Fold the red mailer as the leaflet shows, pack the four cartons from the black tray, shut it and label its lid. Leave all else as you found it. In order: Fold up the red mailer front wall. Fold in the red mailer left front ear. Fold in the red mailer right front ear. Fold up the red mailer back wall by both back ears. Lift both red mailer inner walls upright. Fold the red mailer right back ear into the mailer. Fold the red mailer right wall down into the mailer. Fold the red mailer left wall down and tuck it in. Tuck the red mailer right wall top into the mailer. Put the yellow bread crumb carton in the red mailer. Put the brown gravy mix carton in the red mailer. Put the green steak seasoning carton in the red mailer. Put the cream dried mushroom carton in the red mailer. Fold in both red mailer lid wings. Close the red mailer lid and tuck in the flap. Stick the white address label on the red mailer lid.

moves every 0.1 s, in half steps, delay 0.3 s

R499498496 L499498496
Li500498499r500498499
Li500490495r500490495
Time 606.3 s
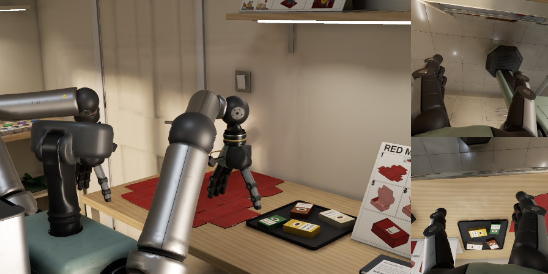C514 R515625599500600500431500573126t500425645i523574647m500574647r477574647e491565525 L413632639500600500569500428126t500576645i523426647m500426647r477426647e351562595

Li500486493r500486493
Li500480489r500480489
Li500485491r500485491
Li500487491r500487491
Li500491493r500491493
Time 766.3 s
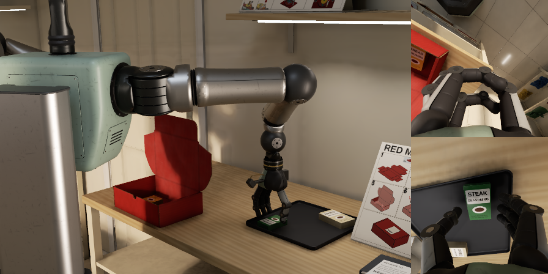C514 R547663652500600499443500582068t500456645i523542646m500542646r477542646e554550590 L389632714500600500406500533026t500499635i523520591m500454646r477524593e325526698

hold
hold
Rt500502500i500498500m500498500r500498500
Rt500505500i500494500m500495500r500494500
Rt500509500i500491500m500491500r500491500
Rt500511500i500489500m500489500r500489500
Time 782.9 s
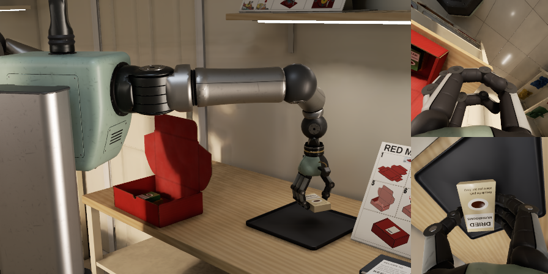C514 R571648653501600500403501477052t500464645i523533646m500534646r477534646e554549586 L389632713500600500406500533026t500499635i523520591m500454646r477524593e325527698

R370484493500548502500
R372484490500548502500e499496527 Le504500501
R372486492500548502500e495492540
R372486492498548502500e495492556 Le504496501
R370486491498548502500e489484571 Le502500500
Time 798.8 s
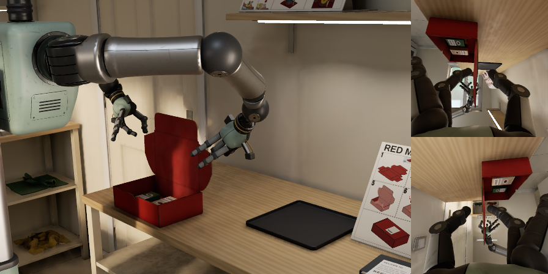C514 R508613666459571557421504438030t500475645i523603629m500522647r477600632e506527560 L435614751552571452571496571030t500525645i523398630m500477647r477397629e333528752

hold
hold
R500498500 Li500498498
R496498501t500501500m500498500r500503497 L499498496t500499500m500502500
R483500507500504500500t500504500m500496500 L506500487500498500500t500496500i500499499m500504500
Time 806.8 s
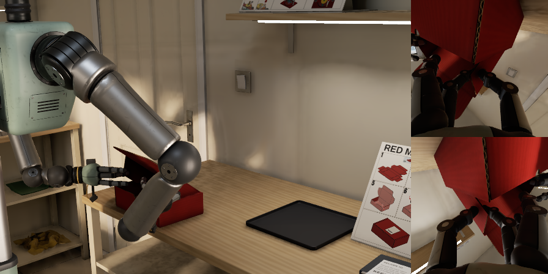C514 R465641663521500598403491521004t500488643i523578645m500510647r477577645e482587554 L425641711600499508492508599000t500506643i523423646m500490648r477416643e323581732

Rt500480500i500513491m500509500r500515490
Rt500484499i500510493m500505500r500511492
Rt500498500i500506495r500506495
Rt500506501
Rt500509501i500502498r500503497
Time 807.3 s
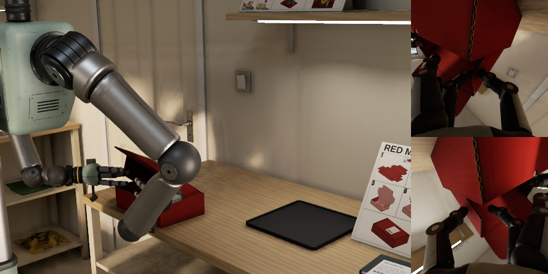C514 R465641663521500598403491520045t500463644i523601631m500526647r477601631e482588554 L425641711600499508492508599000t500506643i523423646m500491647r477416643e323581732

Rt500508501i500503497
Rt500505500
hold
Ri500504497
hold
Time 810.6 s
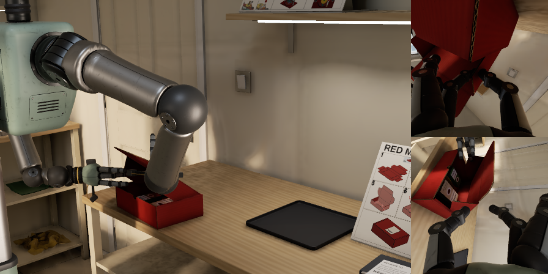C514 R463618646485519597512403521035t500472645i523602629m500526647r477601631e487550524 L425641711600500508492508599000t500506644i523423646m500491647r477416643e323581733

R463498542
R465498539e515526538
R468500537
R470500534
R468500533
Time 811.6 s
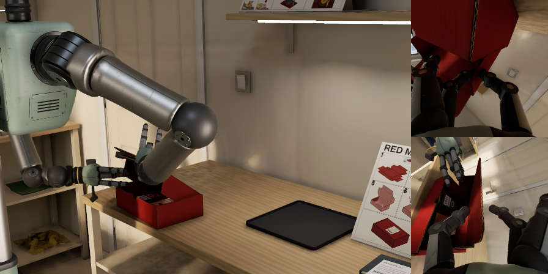C514 R447616667481517597527406522035t500472645i523602629m500526647r477601631e492565541 L425641711600500508492508599000t500506644i523423646m500491647r477416643e323581732

hold
R494496491498504502500t500503500m500496500r500502498 Lt500494498m500519490r500497498
R491494485498508502500t500505500m500495500 Lt500499500m500502499r500499500
R493494487498506502500m500495500 Lt500501500m500499500
Rt500505500m500495500 Lt500501500
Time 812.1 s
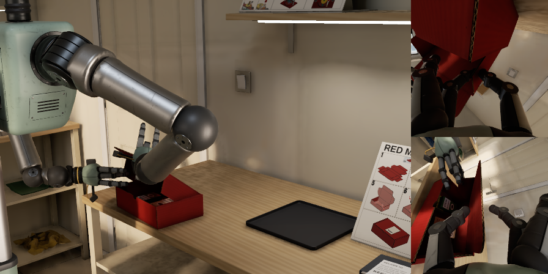C514 R447616667482518597528407522035t500473645i523602629m500525647r477601631e492565541 L425641711600500508492508599000t500506644i523423646m500491647r477416643e323581732

Rt500505500m500495500 Lt500501500m500500499
Rt500505500m500495500 Lt500501500r500501501
Rt500505500m500495500 Lt500506500i500495498m500497499r500497498
Rt500505500m500495500 L497498496t500512500i500486492m500493499r500490493
Rt500505500m500499500 L488490488t500517500i500485491m500490499r500486490
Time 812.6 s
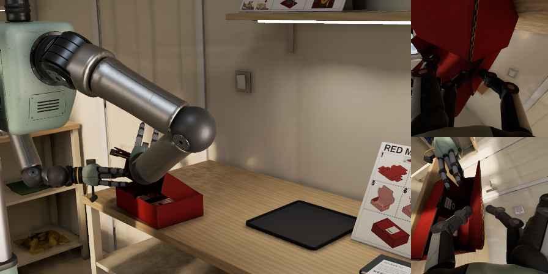C514 R446616666484518597529407522020t500480645i523602629m500518647r477600632e491565539 L425642711600500507493509599002t500508644i523423646m500488647r477415643e323581732

Rt500505500 L478482480t500515500i500487491r500487491e475494497
Rt500505500 L473480477t500507500i500488491m500495500r500493495e466494492
Rt500505500 L468480482i500491493r500495496
Rt500505500 L457478510r500495495
Rt500505500 L447478543500500500500i500496497
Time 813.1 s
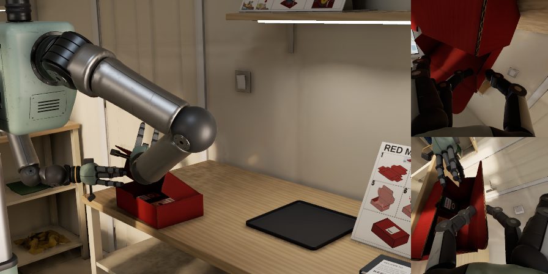C514 R446616666484518597529407522011t500487645i523602629m500516647r477600632e491565539 L422639707600500507493509599028t500524644i523405635m500479646r477403634e318580732

Rt500505500 L451478560497498505500i500497498r500496496
Rt500503499m500493498 L462478568494496513500r500496496
Rt500511494i500496504m500478490r500500499 L484480574489492527500r500496496
Rt500520487i500494505m500464479r500497502 L505482580485488538500
Rt500522485i500494505m500463475r500495504 L525486579482486544500
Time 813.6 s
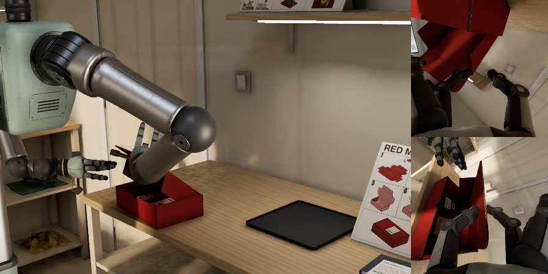C514 R446616666484518597529407522005t500493645i523602629m500516647r477600632e491565539 L410633718599505509490510599028t500524644i523397629m500478646r477402633e307567735

Rt500516490i500494505m500472484r500494504 L537490574481486550500
Rt500514491i500494505m500474485r500496503 L548496560480484553500r500496496
Rt500518488i500493505m500468479 L558502548480484553500
Rt500521486m500464476 L567510532482486552500e568492536
Rt500524484m500461472r500500499 L574514522481486550500e609494548
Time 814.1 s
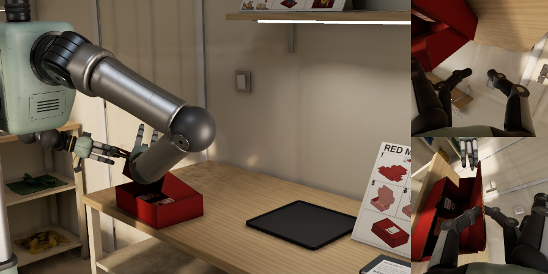C514 R446616666484518597529407522000t500496643i523596635m500510645r477590639e491565539 L415631739589542517472519594028t500524644i523397629m500478646r477402633e300547739

Ri500496503 L581516519482484552500r500496496e653486554
Ri500495503 L584518522480482555500e684482544
Ri500496502 L584518512482482552500
Ri500499500 L582520492483484550500
Ri500499501 L575520465484486542500r500496496
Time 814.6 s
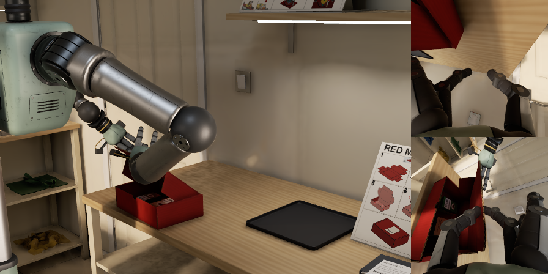C514 R446616666484518597529407522000t500496642i523587641m500510645r477585643e491565539 L438636748554583516448518583028t500524644i523397629m500478646r477403634e332544750

Ri500497502 L573518443486488535500
Ri500497501 L568522428488490531500
Ri500502499 L566522420489492527500e646506433
Ri500501499 L566524418491492526500r500496497e639506416
Ri500499500 L566522420492492524500e632512401
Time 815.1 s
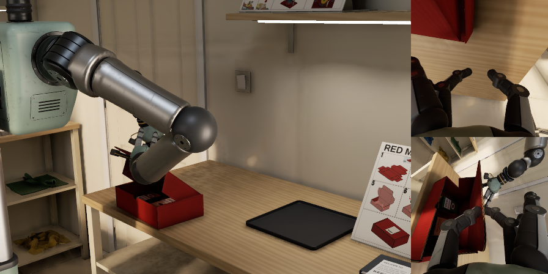C514 R446616666484518597529407522000t500496642i523584643m500510645r477584643e491565539 L457641740521597508434508575028t500524644i523397629m500478646r477403634e378545744

Ri500500499 L559524423492492522500
Ri500498501 L550524433492494520500r500496496
Ri500496502 L538528442493494516500e588518375
L520538455r500496497e555522408
L504538471r500498498
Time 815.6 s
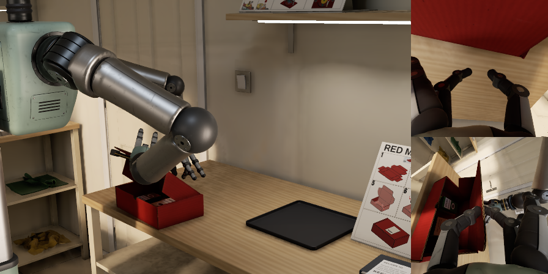C514 R446616666484518597529407522000t500496642i523584642m500510645r477584643e491565539 L476649717496600498427498569028t500524644i523397629m500478646r477400632e411548717

L486526480500500500500r500496497
L479510488r500498498
Lr500499499
hold
Lr500498498
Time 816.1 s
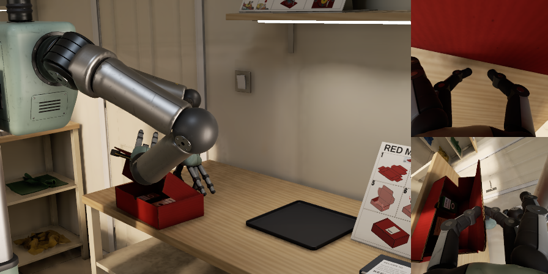C514 R447616665484518597529407522000t500496642i523579645m500510645r477584643e491565539 L477657709493600497426497568028t500524644i523397629m500478646r477397629e417552707

hold
hold
hold
L494498501
L492498502
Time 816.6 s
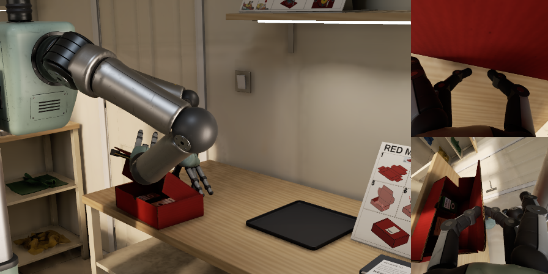C514 R446616665484518597529407522000t500496642i523579645m500510645r477584643e491565539 L477657709493600497426497568028t500524644i523397629m500478646r477399631e416552707

hold
hold
hold
R493508497505498493500 L495498497
R490514492510498488500 L493498497
R488518488510498486500 L491498498
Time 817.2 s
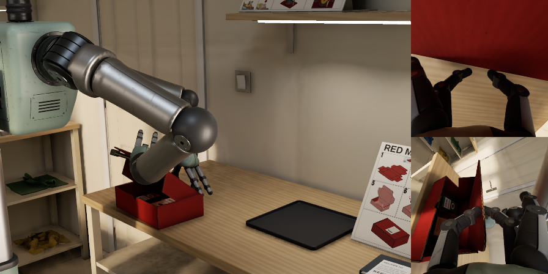C514 R446616665484518597529407522000t500496642i523579645m500510645r477584643e491565539 L477657709493600497426497568028t500524644i523397629m500478646r477399631e416552708

R489518488510498486500 L491496498
R492518491513500481500 L493496495500498500500
R495520495518500476500 L493498495
R500520500521500471500e494530523
R505522505525500469500 L493498497
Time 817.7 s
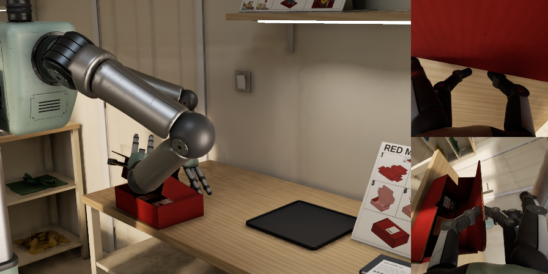C514 R445619663484511598519403514000t500496642i523579645m500510645r477584643e489570540 L476657708493600497426497568028t500524644i523397629m500478646r477399631e415552709

R511522512526500466500 L493498497
R515524515526500464500 L491500494500500500500
R520528517526502464500t500521486i500498500m500460471 L490500490
R524534520524502467500t500521485 L487500486t500499501
R525534522523502469500 L487500486i500500499
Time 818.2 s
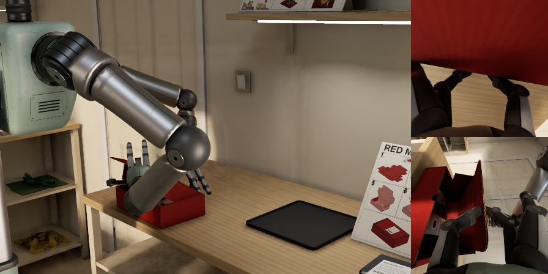C514 R445624663484494599492401492000t500497641i523579645m500511645r477584643e486579546 L475657708493600497425496566028t500524644i523397629m500478646r477399631e415552710

R520528519519502472500 L489500488
R511518512511502482500t500522485m500460473 L489500488
Li500499499
Li500497498
hold
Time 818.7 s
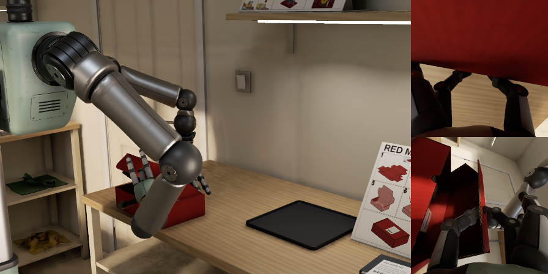C514 R450632667480477595466411472000t500497642i523577645m500511644r477584643e481588554 L475657708493600497425496566028t500524645i523398629m500478646r477399631e414552711

Rt500505497m500478489r500507495 Li500499500
Rt500481502m500503500r500506496 Li500501501
Rt500478504m500505500
Rt500476503m500507500 Li500501501
Rt500476502
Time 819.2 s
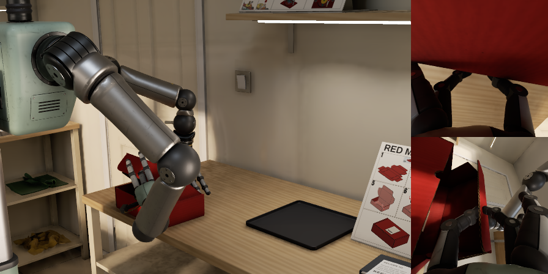C514 R450632667480477595464411471000t500492643i523577645m500510644r477585642e481589554 L474657707493600497425496566028t500523645i523396628m500478646r477399631e414552711

Rt500477500m500496500r500504498 Lt500500499
Rt500481499m500489499
Rt500489499m500489500r500502499 Li500502502
Rm500490499r500497501
hold
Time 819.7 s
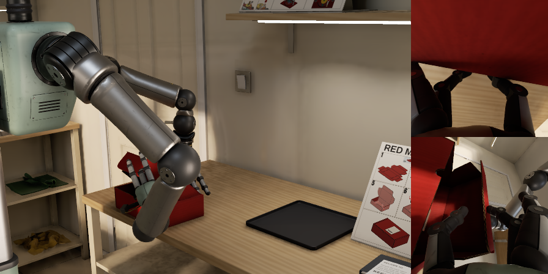C514 R450632667481477595464411472039t500462646i523577645m500520645r477587641e481589554 L474657707493600497425496566028t500524645i523396628m500478646r477399631e414552712

Rr500500499
Rr500506496 Li500502501
Li500502501
R501498504496502503500 Li500503502
R505498503480510510500r500505497e516476489 Lt500499500i500504503
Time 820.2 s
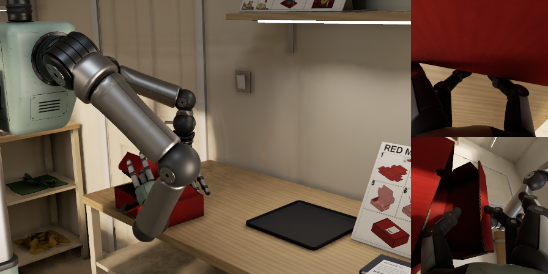C514 R450632667481477595464411472042t500455645i523577645m500515646r477582644e481589554 L474657707493600497425497566028t500524645i523396628m500478646r477399631e414552712

R508496500460520516500 Li500504502
R510494500451524520500r500503498 Li500504502
R508496500449524522500r500500499 Li500502500
R506496501449526522500r500498501 Lt500500501i500500499
R505496503449526520500r500495503e520472496 Li500499498
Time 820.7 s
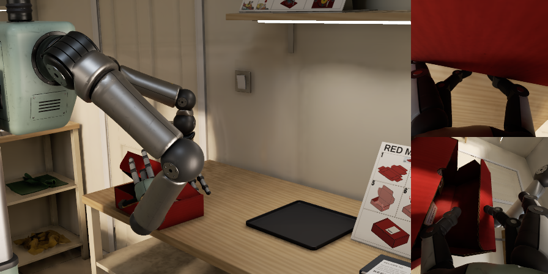C514 R452632667493499600472404498043t500455645i523577645m500516647r477588641e485581549 L475656707493600496425497566028t500524645i523402633m500478646r477399631e414552712

R503494504449526520500r500492504 Li500499497
R501494504449526520500r500494503 Lt500499500
R499494504451526520500r500496501 Li500497495
R499494506453524519500r500497501 Li500494492
R501492506462520515500e537466554 Li500492491
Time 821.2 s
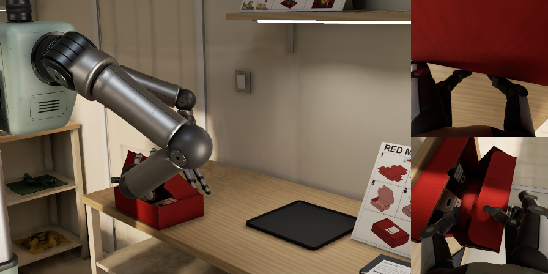C514 R453632668510540591493409541040t500455645i523577645m500513646r477582644e490575548 L474657707493600497425497566027t500523645i523403633m500478646r477399631e414552712

R503492504475514507500e534464550 Lt500501500
R500496502481510506500i500499501e530466547 Li500489490
R496500503483510507500i500496503e525472554 Li500488489
R500502502483510505500i500492505e523476565 Li500487489
R502504502481510506500i500489506e518484580
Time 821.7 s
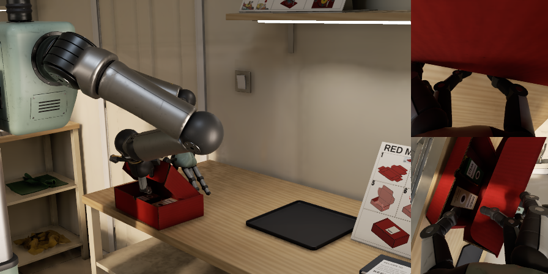C514 R453631668516570570514428568035t500455645i523581643m500508644r477578645e497568559 L474657706493600497425497566028t500523645i523405633m500478646r477399631e414552711

R502506502479510506500i500487507e510490596 Li500488490
R504508501477512507500i500489505m500505502e501490610 Li500489491
R504512499475514507500 Li500491492
R501522496484510503500 Li500496496
R497532494496506499500i500493503 Lt500501500i500498498
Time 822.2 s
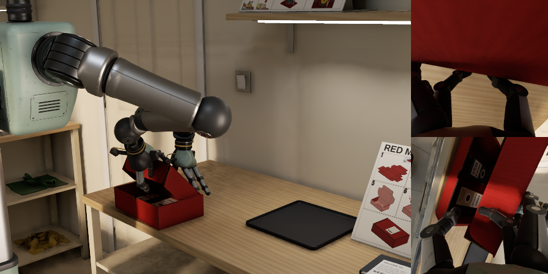C514 R452631669517579559523439576032t500455645i523581645m500504642r477578645e501564579 L474657707493600497425496566027t500523645i523398629m500478646r477399630e414552711

R494542491501502496500 Li500498498
R494542491504500497500i501493504
R497542493504500497500i501491504 Li500498498
R499542494500502498500i501488505m500505502 Li500499499
R499540496490502502500 Lt500502500
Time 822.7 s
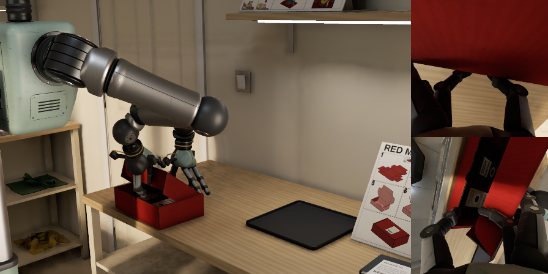C514 R450639667519582554528443577032t500455645i523580645m500505643r477578645e498569580 L474657707493600497425496566027t500523645i523392624m500478646r477399630e414552711

R497538496481500508500e491512538 Li500501501
R493528497474500511500e494504573 Li500502502
R493516495467500510500e492494595 Li500503503
R492514491469502508500r500498501e490494583 Li500503503
R488518488476500505500r500495501e486500556 Li500503503
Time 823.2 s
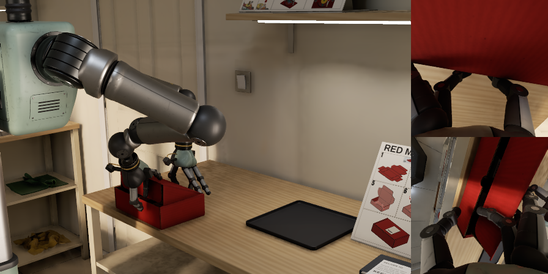C514 R447647664516586548530450581027t500455645i523585642m500500642r477579645e497571582 L475657707493600497425497565028t500524645i523392624m500478646r477399630e414552711

R488524490484500503500e490506531 Li500504504
R490528492488500502500r500494502 Li500505505
R493526493i500489505r500494502 Lt500499500i500505505
R495526493 Li500507506
R495520493494498501500r500501500 Li500506505
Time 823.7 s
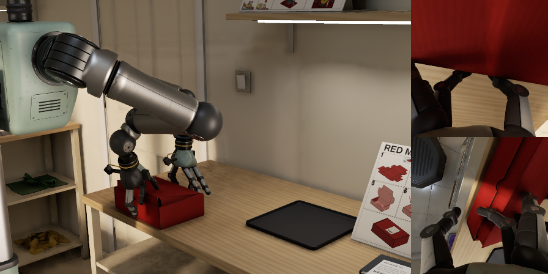C514 R444652661512593535533463587031t500455645i523579646m500504643r477576645e495573593 L474657707493600497425497566029t500525645i523394626m500478646r477399630e413552712

Ri500490504r500501501 Li500506505
R500512500i500489505r500498502 Li500506505
Rr500496503 Li500506505
Rr500494503 Li500506506
R500492498t500503500i500522485m500516503r500524484 L492494500t500503500i500505505m500497501
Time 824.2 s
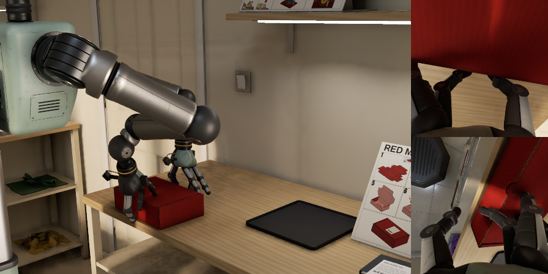C514 R443655660512593534532464588033t500455645i523579646m500506643r477579645e494574592 L474657707493600497425497566028t500524645i523396628m500478646r477399630e414552712

R500462492496500501500t500506500i500524483e510476520 L491478506t500507500i500506505m500493501
R511436484500502500500t500510500e522446520 L488464512t500511500i500504503m500490500e495470517
R528438468504502497500t500512500e533440481 L489458516t500512500i500504503m500489500e496458521
R548452452507504497500t500512500e531462417 L491458516t500512500i500497497m500488500e497458517
R564472439511506496500t500512500e522476351 L492462510t500512500i500495496m500488500e498464513
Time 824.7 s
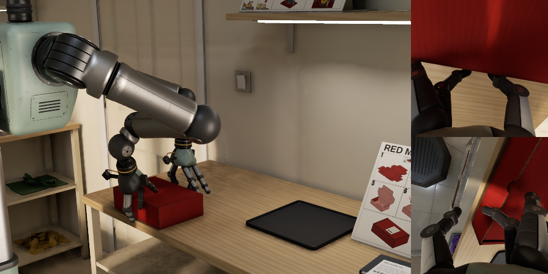C514 R443650659512594533532465588042t500458645i523596635m500518646r477598633e496569594 L474654707493600497425497566036t500528645i523402633m500474647r477399630e413549715

R577484432513506495500t500502500m500497500e509470307 L492464510t500512500m500488500
R582488431515506495500t500510497i500497503m500483494r500498502e484456291 L488468511t500512500m500488500
R583488435517506495500t500502500i500501500m500501501r500500499e462444304 L482470512502500500500t500513500m500488500
R585486433517506493500t500504500 L471470518t500513500m500488500e487468525
R589484432519506492500t500502501 L461472520502500500500t500513499m500488499e479464529
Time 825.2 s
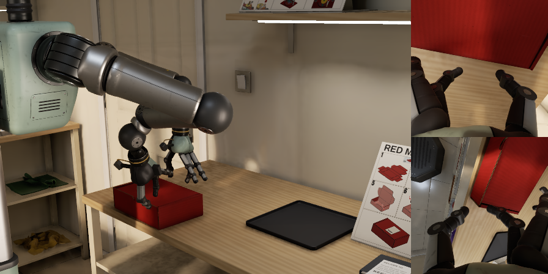C514 R460641644516590541535456583031t500471645i523602629m500520646r477602629e500559555 L472644711493600497425497567070t500544645i523398629m500457647r477398630e410539720

R591482432523506492500m500504501r500502498 L453476519504502501500t500513499m500489499e472474532
R592482429522508490500r500502498e437430406 L445480519504502501500t500511500m500489500e466480535
R588482430523508492500e449432435 L442480517504502501500t500510501m500489500
R589482432523508492500i500502498 L445478519t500510501m500489500e465466529
R586486430523508492500r500502498 L442486517504500501500e466466527
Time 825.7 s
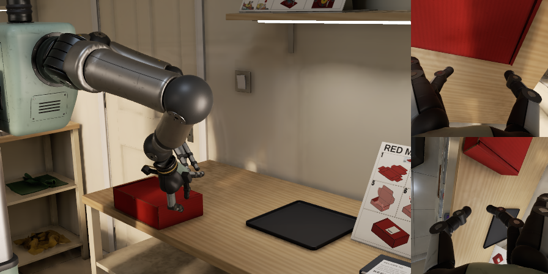C514 R485637626525580555536440571028t500476645i523601630m500521647r477599633e484541517 L463637716493600500426495567105t500562645i523397629m500439647r477398630e402532730

R586482430523510492500 L445482519504500501500t500506499
R584482431523510492500 L446484517504502501500
R583482433523508492500r500503498 L448482516
R585482433522508490500 L446482517504502501500
R583484435520508490500r500504497 L449482518
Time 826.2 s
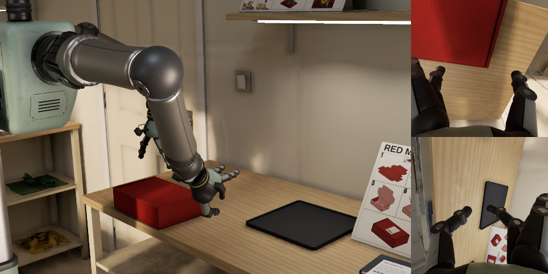C514 R512631605536563568536423552027t500476645i523601631m500522647r477596635e474528507 L447631721493600504427491568126t500574645i523397629m500426647r477398630e391524738

R563486449517506493500r500505496 L460488512502500500500
R528492476 L479494506502500500500
R504498497502502500500
hold
hold
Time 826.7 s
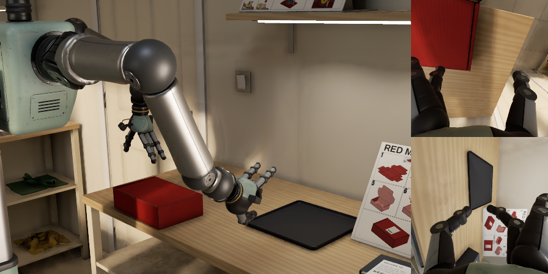C514 R531627591544549575533413537027t500476645i523601631m500522647r477601631e473527506 L437628724493599507427490568126t500575645i523397629m500426647r477398630e382521743

hold
R494496501
R493496503
L498500498
hold
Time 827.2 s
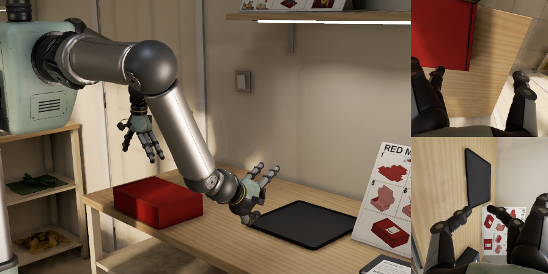C514 R531628591544549575533413537027t500476645i523601631m500522647r477603629e473527506 L437628724492599507428489568126t500575645i523397629m500426647r477398630e382521742

hold
L498498500
B500497500
B499489500
B498480500
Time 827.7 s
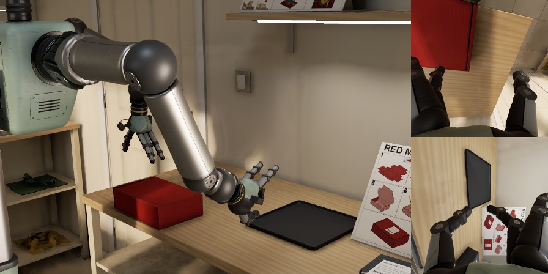C514 R531627591544549575533413537027t500476645i523601631m500522647r477603629e473527506 L437628724492599507428489568126t500575645i523397629m500426647r477398630e383521742

R501502494 B497472500
B496464500
B495457501
B494451501
B494445501
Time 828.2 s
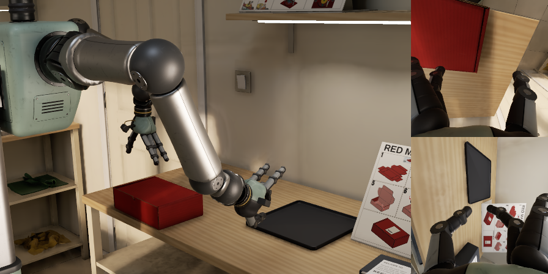C514 R538627580544549575533413537027t500476645i523601631m500522647r477603629e480527497 L445628713492599507427490568126t500575645i523397629m500426647r477398630e389521733

B494442500
B494441500
B493439500
B493440501
B494441501
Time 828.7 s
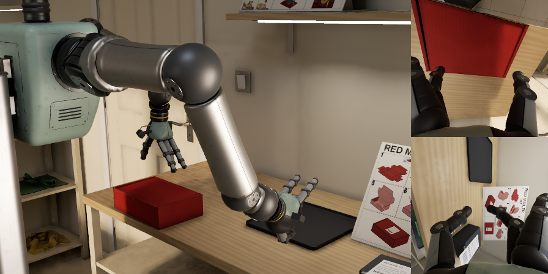C514 R555628557544549575533413537027t500476645i523601631m500522647r477603629e497527472 L461628690492599507427489568126t500575645i523397629m500426647r477398630e406521708

B494444501
B494448500
B495454500
B496461500
B497467501
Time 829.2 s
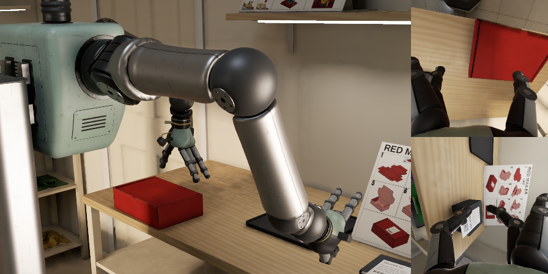C514 R574628529543549575533413537027t500476645i523601631m500522647r477603629e515527446 L480628661492599507427489568126t500575645i523397629m500426647r477398630e424521682

B498476501
B498484500
B499493499
hold
hold
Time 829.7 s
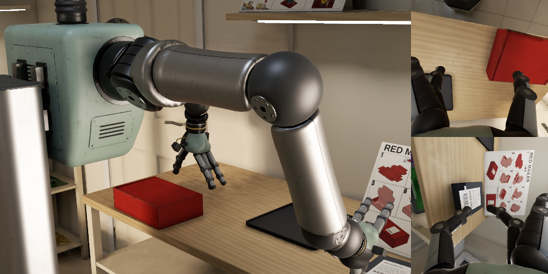C514 R583628518543549576533413537027t500476645i523601631m500522647r477603629e525527433 L488628650492599507427489568126t500575645i523397629m500426647r477398630e433521669

hold
hold
hold
hold
hold
